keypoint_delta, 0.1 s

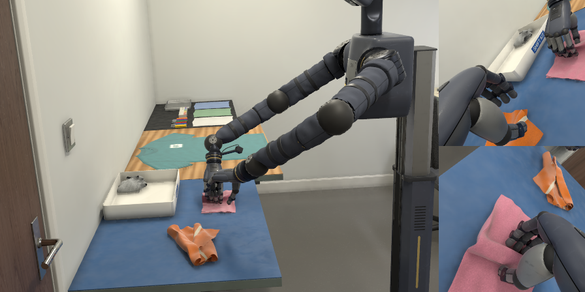R -42 732 1931, -1 100 -1, -1 -1 -100, 31, tips 15 23 125, 21 69 126, 4 68 125, -12 68 121, -27 69 109. L -21 624 1661, -26 93 25, 67 36 -65, 39, tips 15 -20 125, 21 -74 125, 4 -73 125, -12 -73 121, -27 -75 109. Base. Camera 748, -1 26 97, 100 6 0

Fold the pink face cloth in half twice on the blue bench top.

R501504500500500488500500511t501510497i500491498m500495499r500493500l500493500 L499500500504502497498499503t500500500m500500500r500500500l500500500
